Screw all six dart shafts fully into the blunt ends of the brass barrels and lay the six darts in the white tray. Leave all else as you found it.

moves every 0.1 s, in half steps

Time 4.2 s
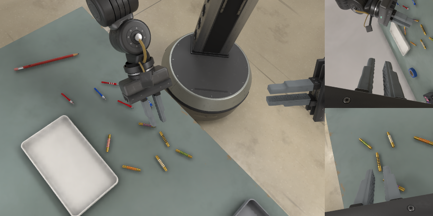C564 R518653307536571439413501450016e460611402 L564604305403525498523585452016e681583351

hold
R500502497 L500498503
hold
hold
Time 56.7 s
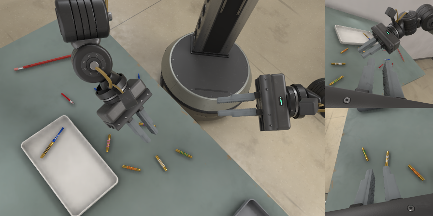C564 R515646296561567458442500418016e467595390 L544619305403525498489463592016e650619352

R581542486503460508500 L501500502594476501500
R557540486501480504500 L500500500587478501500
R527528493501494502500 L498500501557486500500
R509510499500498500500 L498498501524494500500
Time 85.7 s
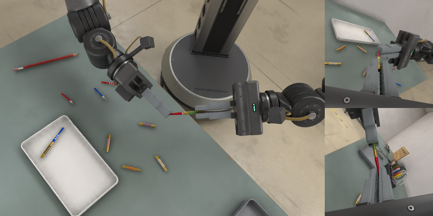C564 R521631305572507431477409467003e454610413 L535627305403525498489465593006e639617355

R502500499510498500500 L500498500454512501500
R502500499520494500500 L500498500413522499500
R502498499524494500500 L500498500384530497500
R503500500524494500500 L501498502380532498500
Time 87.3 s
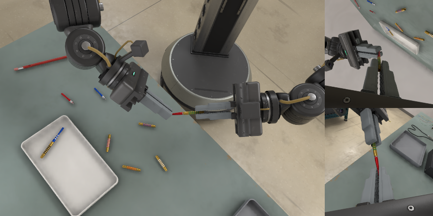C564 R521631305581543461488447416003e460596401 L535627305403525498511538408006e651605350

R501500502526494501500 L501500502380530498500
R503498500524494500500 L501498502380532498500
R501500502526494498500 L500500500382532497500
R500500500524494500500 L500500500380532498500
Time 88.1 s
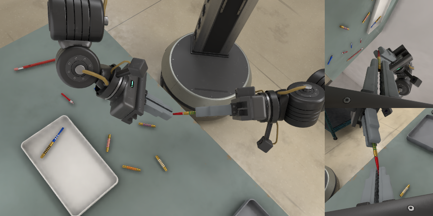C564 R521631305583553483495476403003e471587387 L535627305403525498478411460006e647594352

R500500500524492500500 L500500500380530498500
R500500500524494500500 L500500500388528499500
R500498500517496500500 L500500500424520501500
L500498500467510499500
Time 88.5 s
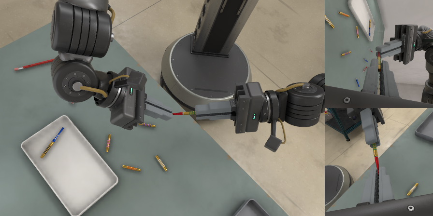C564 R521631305583555495499492400003e480583379 L535627305403525498476409534006e643592353

hold
R501500502
hold
hold
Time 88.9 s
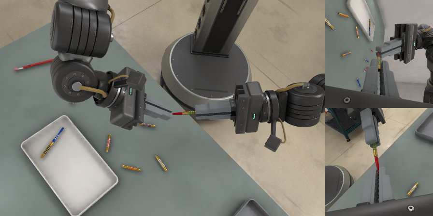C564 R521631305584555495499492400003e480583379 L535627305403525499476410535006e643592353

L500500500500500500510
L500500500500500500507
hold
hold
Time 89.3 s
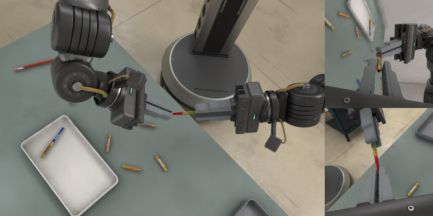C564 R521631305584555495499492400003e480583379 L535627305403525499476410535013e643592353

hold
hold
R500500500494502502500 L501500502524494500500
R500500500484504502500 L500500500567482501500
R498500501476506500500 L500500500603472502500
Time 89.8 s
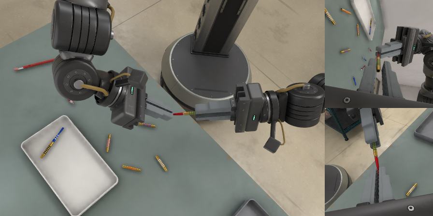C564 R522631305583555492498488401003e478584381 L535627305403525499475405517013e644592353

R498500501472506498500 L501498502618468503500
R500498500472508498500 L501500502620470502500
R500498500472508498500 L503500500622470501500
R500498500473508500500 L500500500620470502500
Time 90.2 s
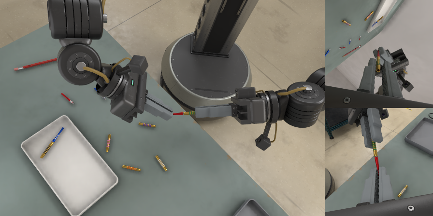C564 R522631305583552478494469405003e469589390 L535627305403525499481423439013e648596351

R498498501473508500500 L500498500622468501500
R500498500472506498500 L498500501622468501500
R500500500472506498500 L502498499622468501500
R500500500473506497500 L501500502619468500500
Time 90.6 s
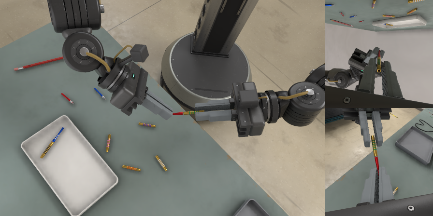C564 R521631305582546465490452413003e462594397 L534627305403525499499492400013e651601350

R500498500473508500500 L502498499620468502500
R500498500473508500500 L501500502620470502500
R500498500473508500500 L500500500620470502500
R500500500472508498500 L500500500619470500500
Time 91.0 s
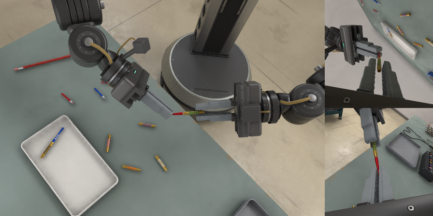C564 R521631305579539453485437424003e458598404 L535627305403525499518567428013e651606350

R500500500472506498500 L498500501619468500500
R501500502472506498500 L500500500620468502500
R501498502473506500500 L500498500620468502500
R500498500473508500500 L502500499620470502500
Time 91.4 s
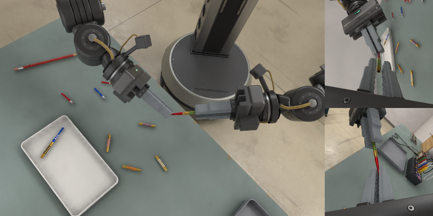C564 R521631305577528443482424437003e455603409 L535627305403525498525597502013e649612351

R500500500472508498500 L501498502622470501500
R500500500472508498500 L500500503622470501500e485512506
R500500500472508498500 L500500500622470501500
R500498500473506500500 L500500500620468502500
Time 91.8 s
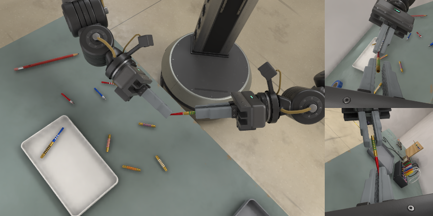C564 R521630304574517435478414453003e454607412 L535627305403525499515563576013e646615352

R500500500473506500500 L500500500622468501500
R500498500477506499500 L501500502596476499500
L500498500553488501500
hold
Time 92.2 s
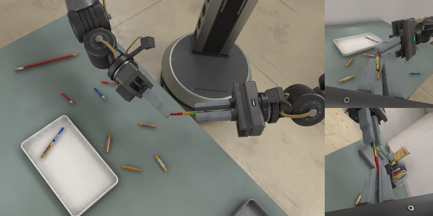C564 R521630304572507431477408467003e454610413 L535627305403525499500506600013e642617354

hold
L503500500499500498487
hold
hold
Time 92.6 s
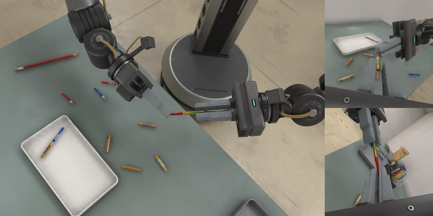C564 R521630304572507431477408467003e454610413 L535627305403525498500505600008e642617354

hold
R500500500
hold
R500500500506498501500 L500500500476506500500
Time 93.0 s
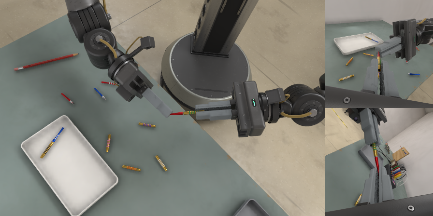C564 R521630305572507431477409467003e454610413 L535627305403525498500506600006e642617354

R500500500516496501500 L500500500433518499500
R503500500524494500500 L500498500397526498500
R503500500527494500500 L501498502380530498500
R501500502527494500500 L501498502380532498500
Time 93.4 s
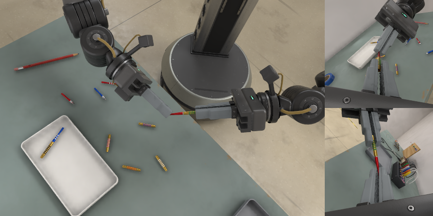C564 R521631305574516435478414454003e454607412 L535627305403525498513558580006e646615352

R500500500527494500500 L500498500380532498500
R502500499527494500500 L500498500380532498500
R502500499527492500500 L501500502380532498500
R503500500527492500500 L501500502378532499500
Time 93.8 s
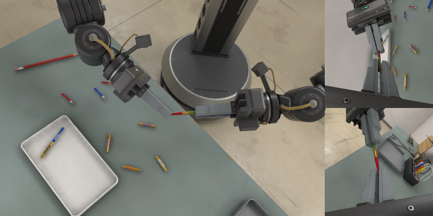C564 R521631305577527443481423439003e455604409 L535627305403525498525596509006e649611351

R501500502527494500500 L501500502380532498500
R503500500528494502500 L500500500378532499500
R502498499527494500500 L500498500377532498500
R502498499527492500500 L500500500380530498500
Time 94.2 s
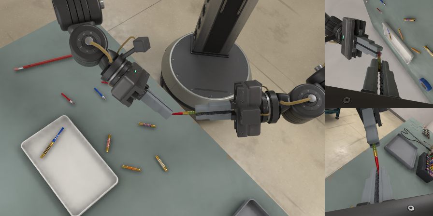C564 R521631305580538454485438423003e458600404 L535627305403525498518563425006e651606350

R502498499527494500500 L500500500380530498500
R501500502527494500500 L500500500380532498500
R503500500527494500500 L501500502380532498500
R501500502527492500500 L501500502380532498500
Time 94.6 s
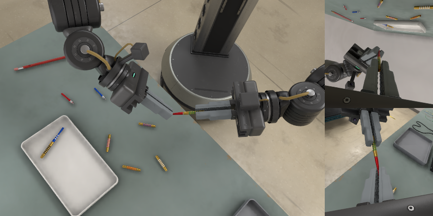C564 R521631305581546465489453412003e462595398 L535627305403525498499488401006e651601350

R500500500527492500500 L500500500380530498500
R502500499527492500500 L500500500379532497500
R500500500527494500500 L500500500380532498500
R501498502527494500500 L500498500380532498500
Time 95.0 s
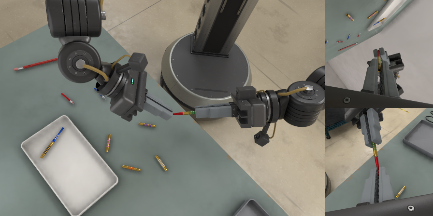C564 R521631305583551477493468405003e468590390 L535627305403525498482427434006e649596351

R501500502527494500500 L500500500380532498500
R503500500527492500500 L502500499380532498500
R503500500528492502500 L502500499380532498500
R502498499523494501500 L502500499403524499500
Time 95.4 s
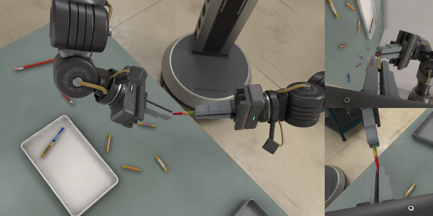C564 R521631305583555492498488401003e478584381 L535627305403525498475406521006e645592352

L500500500446514500500
hold
hold
hold
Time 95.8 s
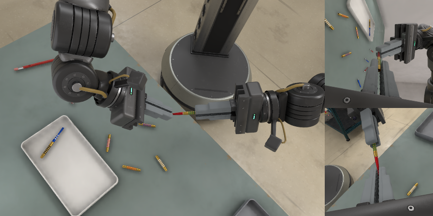C564 R521631305583555494499491400003e481583379 L535627305403525498476410536006e643592353

hold
hold
R503498500
hold
R503498500
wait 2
L498500501500500500510
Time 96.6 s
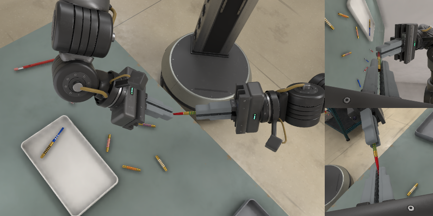C564 R522631305583555494499491400003e481583379 L535627305403525498476410535006e643592353

L498500501500500500507
hold
hold
R501502502496502501500 L500498500524494500500
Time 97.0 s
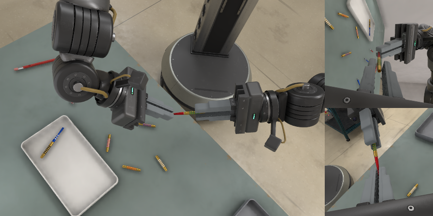C564 R522631305583555494499491400003e481583379 L535627305403525498476409535013e643592353

R501500502486504501500 L502498499567482501500
R500500500477506499500 L502500499604472501500
R497498500472506498500 L501500502617470501500
R498500501472508498500 L500500503622470501500e514516492
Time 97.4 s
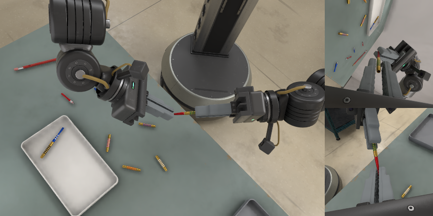C564 R522631305583553483496476403003e473587385 L535627305403525499477409467013e647594352

R500498500472508498500 L500498500620468502500
R500498500473508500500 L500500500620468502500
R500498500473506500500 L503500500620468502500
R500500500473508500500 L503500500622470501500
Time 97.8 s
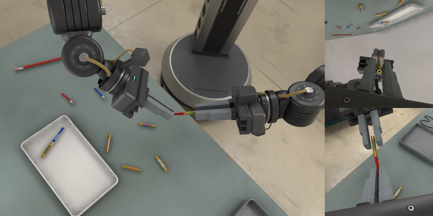C564 R522631305582549470491459409003e465592393 L535627305403525498492462408013e650598351

R500500500472508498500 L502498499620468502500
R500500500472508498500 L500500500622468501500
R500498500472506498500 L498500501620468502500
R500498500473506500500 L500500500620470502500
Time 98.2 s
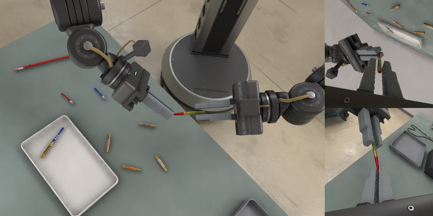C564 R522630305580541457486443419003e460598400 L534627305403525498512541410013e651603350

R500498500473508500500 L502498499620468502500
R501500502472508498500 L501498502622468501500
R501498502472506498500 L500500503619470500500
R498500501472506498500 L498500501619470500500
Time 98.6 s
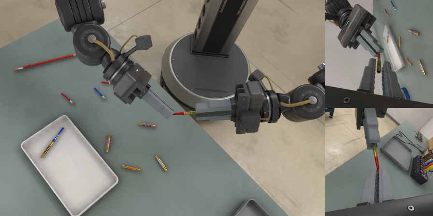C564 R522630305578532447483429432003e457602406 L535627305403525498524593471013e650609350

R500500500473506500500 L500500500622470501500
R500500500473508500500 L500500500620468502500
R500498500473508500500 L502498499620468502500
R500498500472508498500 L501500502622468501500
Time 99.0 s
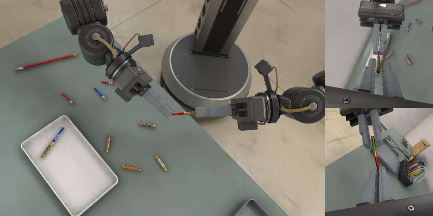C564 R522630304575522438480418447003e455606411 L535627305403525498520583552013e647614352

R501498502472506498500 L500498500620470502500
R500500500472506498500 L498500501620470502500
R500500500473508500500 L500500500620470502500
R500500500477506499500 L501500502596476499500
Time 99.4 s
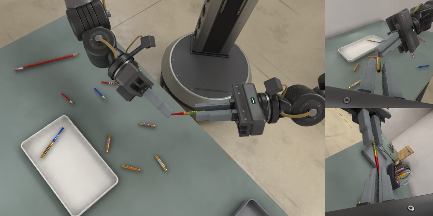C564 R522630304573510432477410462003e454610413 L535627305403525498506529596013e643617353

L501500502554486500500
hold
hold
L500498500500500500487
hold
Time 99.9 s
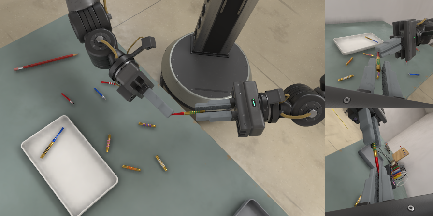C564 R522630304572506431477408467003e454612413 L535627305403525498499505600013e642617354

hold
hold
hold
hold
R500500500506500501500 L501500502474508499500
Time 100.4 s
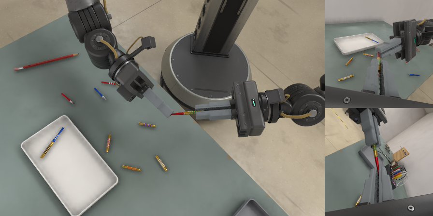C564 R522630305572506431477409467003e454612413 L535627305403525498499504600005e641617354

R500500500516496501500 L501500502433518499500
R500498500524494500500 L501498502396528499500
R502498499527494500500 L503498500380530498500
R502500499527494500500 L502498499379532497500
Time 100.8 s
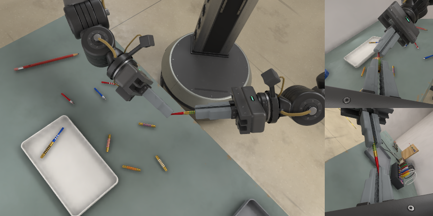C564 R522630305574516435478414454003e454609412 L535627305403525498513558580005e645616353

R500500500527494500500 L500500500377532498500
R500500500527494500500e507472483 L500500500378532499500e522474489
R501500502527494500500 L501500502380532498500
R503498500527494500500 L503498500380532498500
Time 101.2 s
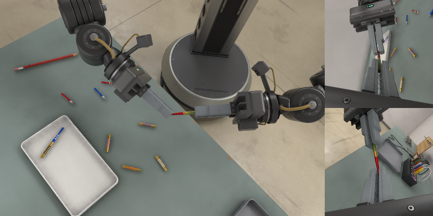C564 R522630305577527442481423438003e455604409 L534627305403525498525596510005e649611351

R503500500527494500500 L501500502380532498500
R500500500527492500500 L500500500378532499500
R500500500527492500500 L500500500378530499500
R502498499527494500500 L502500499378532499500
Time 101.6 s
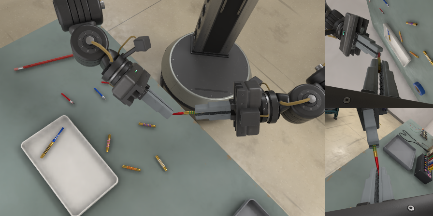C564 R522631305580537452485436425003e458600404 L534627305403525498519571433005e651606350

R503500500527494500500 L503500500378532499500
R503500500527494500500 L501500502379532497500
R500500500527492500500 L500500500380530498500
R500498500527492500500 L500498500380532498500
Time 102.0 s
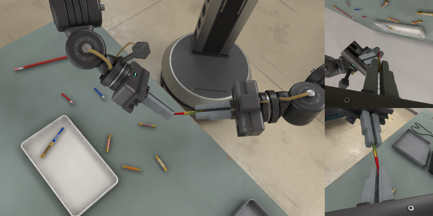C564 R522631305581544462488449415003e462596398 L535627305403525498504508400005e651601350

R500500500527494500500 L500500500380532498500
R502500499527494500500 L500500500380532498500
R501500502528494502500 L501500502380532498500
R501500502528492502500 L501500502380532498500
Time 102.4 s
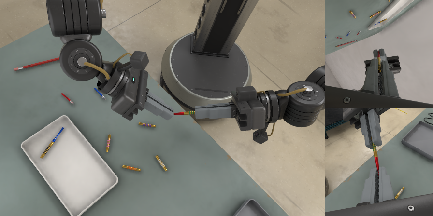C564 R522631305583551477493468406003e468590390 L535627305403525498482427434005e649596351

R501500502527492500500 L501500502380532498500
R502500499527492500500 L500498500378532499500
R502502499527494500500 L500498500380532498500
R500500500523494501500 L500498500403526499500
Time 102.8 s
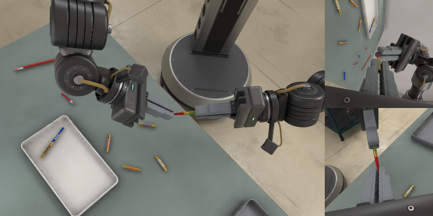C564 R522630305583554491498486401003e478585381 L535627305403525498475404511005e645592352

R501500502 L501498502447514499500
hold
L500498500498502501500
hold
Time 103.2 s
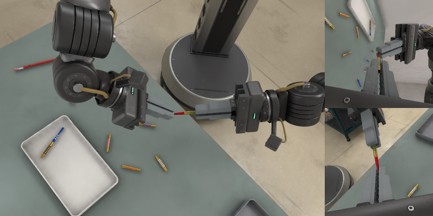C564 R522630305584555495500491400003e481583378 L535627305403526498475410535005e643592353

hold
hold
hold
L501498502
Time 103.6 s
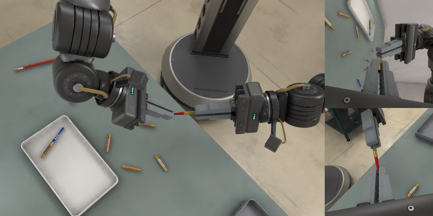C564 R522630305583555495499491400003e481583378 L535627305403525499476410535005e643592353

hold
hold
L500498500500500500511
hold
hold
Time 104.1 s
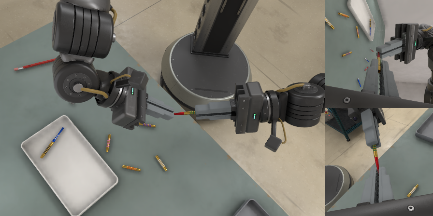C564 R522630305584555495499491400003e481583378 L535627305403526499475410535009e643592353

hold
R497500500501502502500
R477504499501504502500
R452512498502512503500
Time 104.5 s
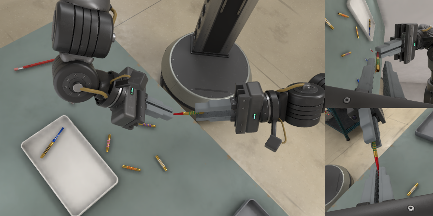C564 R521631305583556494499492400003e481583378 L535627305403525499476410535016e643592353

R431518493506532505500
R422520488511554512500
R422518488515568514500
R427512488516570515500 L501498502506498501500
